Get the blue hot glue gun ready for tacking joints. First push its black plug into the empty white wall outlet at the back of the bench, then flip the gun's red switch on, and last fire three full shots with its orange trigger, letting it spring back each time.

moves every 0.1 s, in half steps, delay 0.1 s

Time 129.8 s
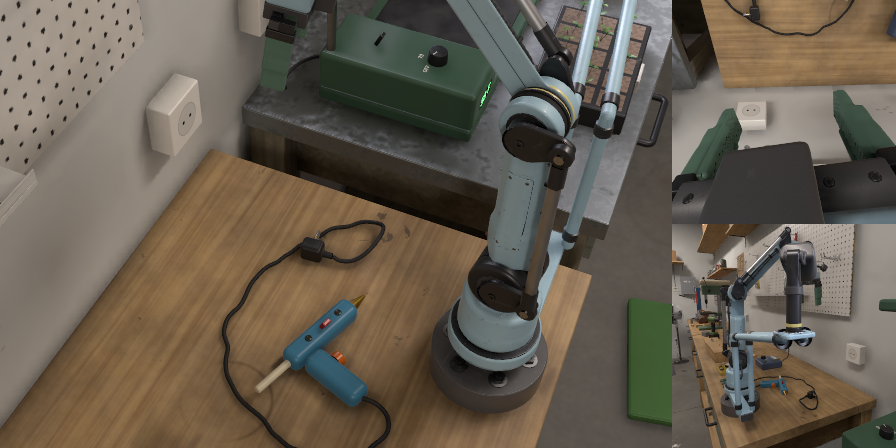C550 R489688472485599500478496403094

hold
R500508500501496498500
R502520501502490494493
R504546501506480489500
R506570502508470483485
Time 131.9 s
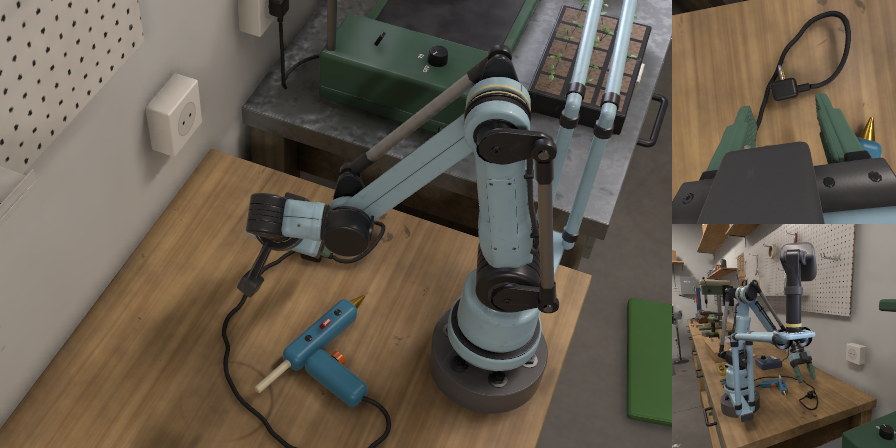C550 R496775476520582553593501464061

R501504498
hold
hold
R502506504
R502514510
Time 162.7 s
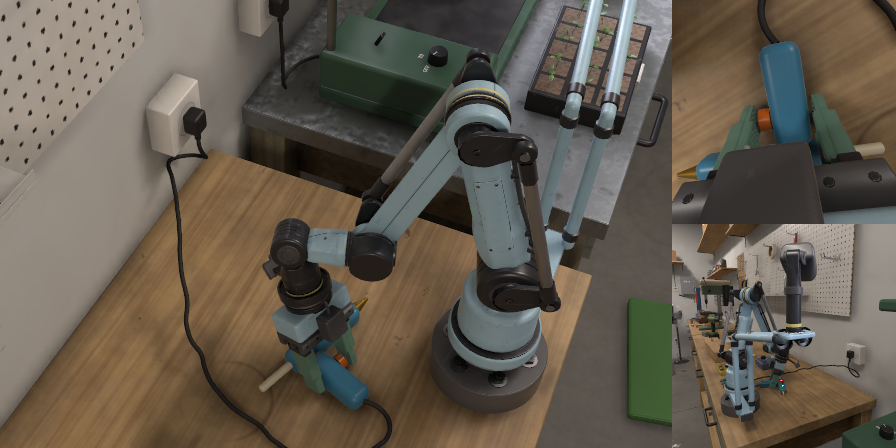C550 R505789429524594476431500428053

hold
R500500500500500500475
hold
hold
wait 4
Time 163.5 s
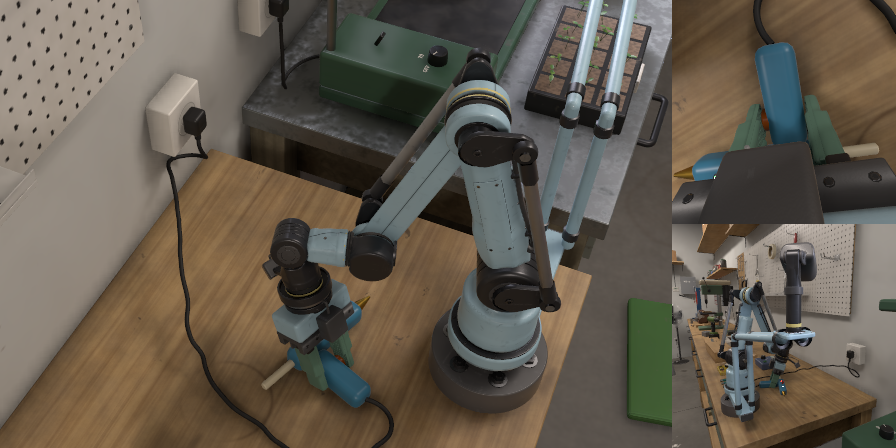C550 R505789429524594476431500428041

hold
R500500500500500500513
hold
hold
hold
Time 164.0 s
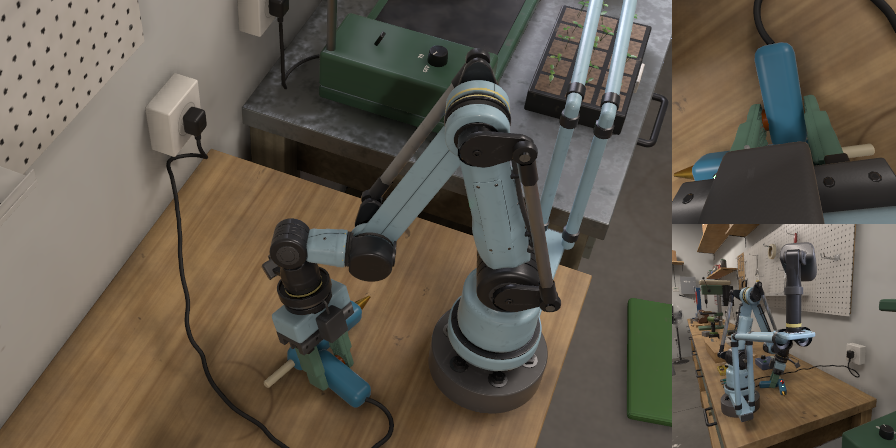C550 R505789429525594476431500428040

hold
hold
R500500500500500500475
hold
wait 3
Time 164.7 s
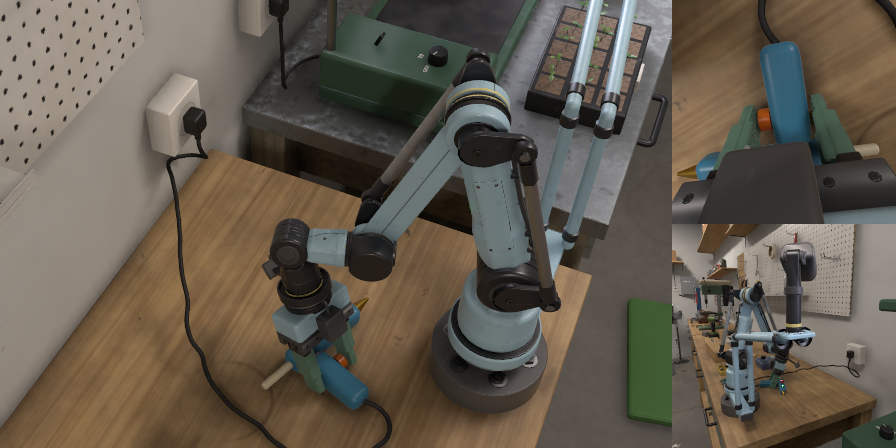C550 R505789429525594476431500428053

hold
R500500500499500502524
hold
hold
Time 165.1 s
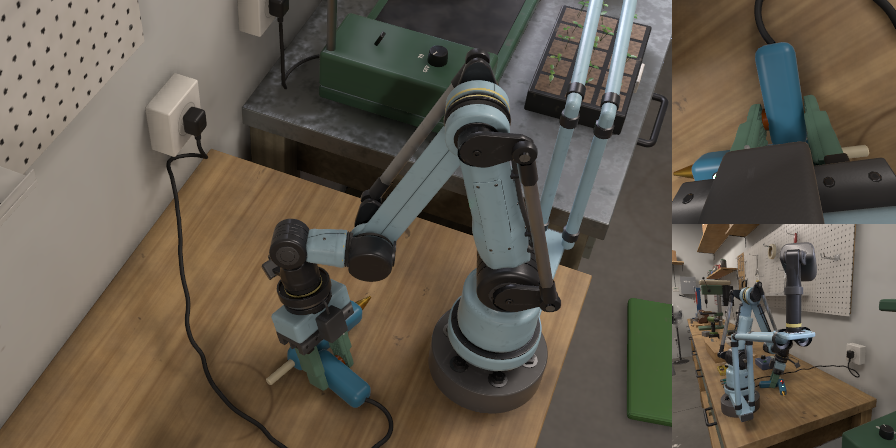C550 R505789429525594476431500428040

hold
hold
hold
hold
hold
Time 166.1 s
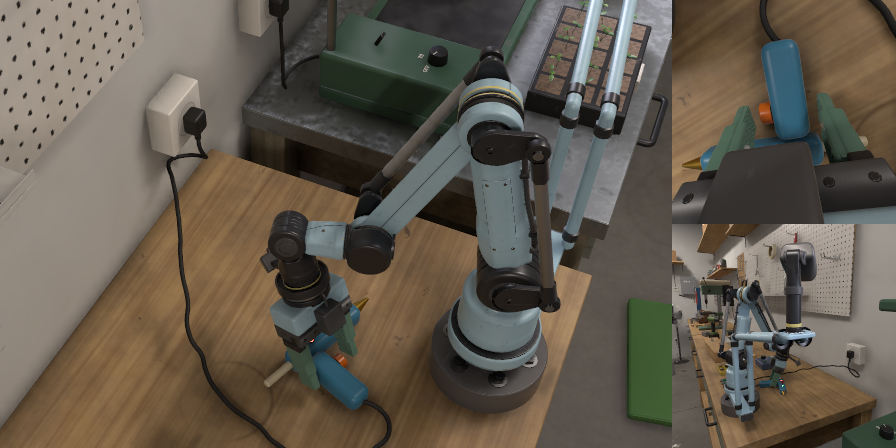C550 R504785430524594476431499428066

R491400508500500500513
R495414506
R497438503
R499466502
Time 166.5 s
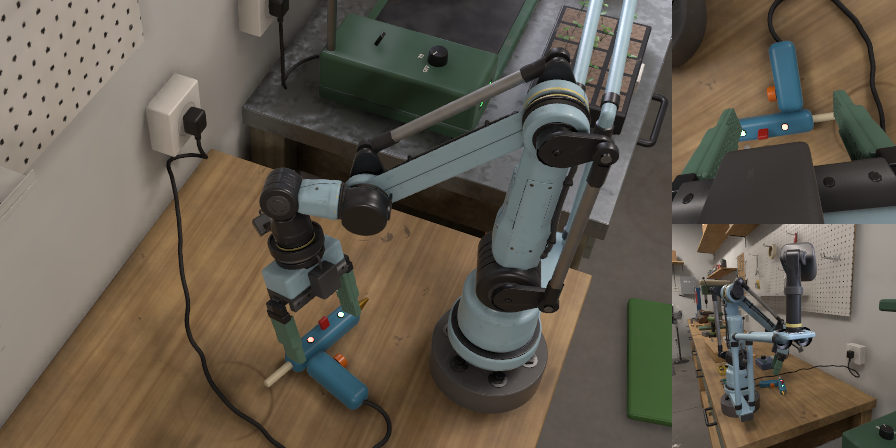C550 R502768431524594476431499428094

hold
hold
hold
hold
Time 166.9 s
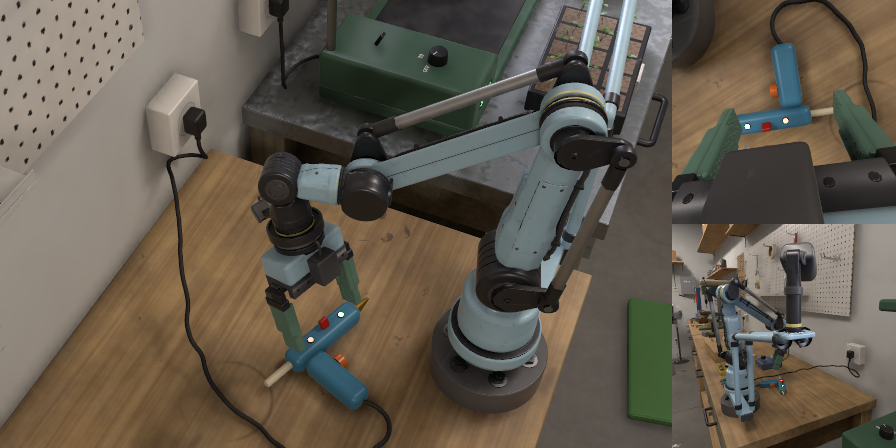C550 R502763432524594476431499428094

hold
hold
hold
hold
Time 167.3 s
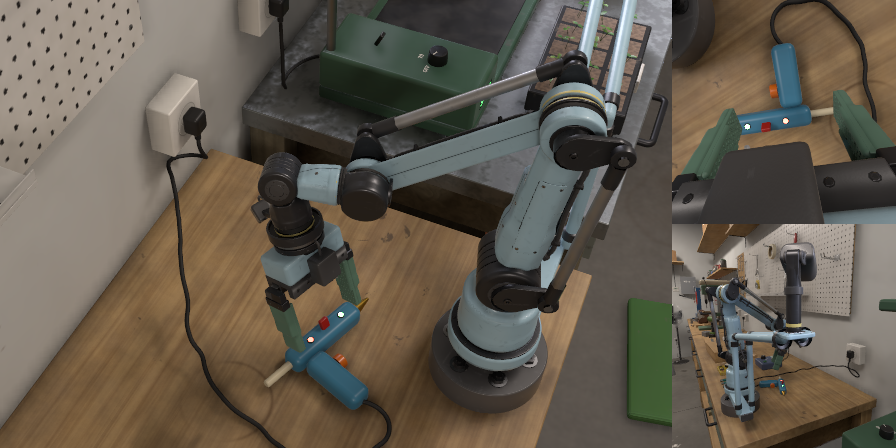C550 R502763432524594476431499428094

hold
hold
hold
hold
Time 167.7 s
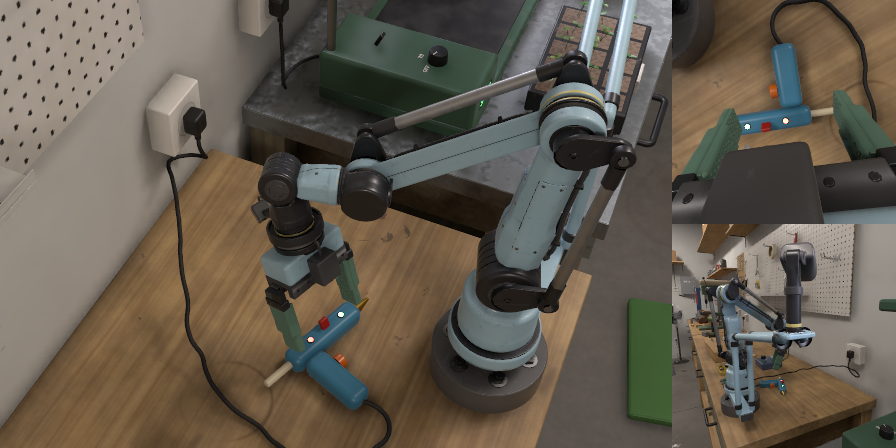C550 R502763432524594476431499428094

done
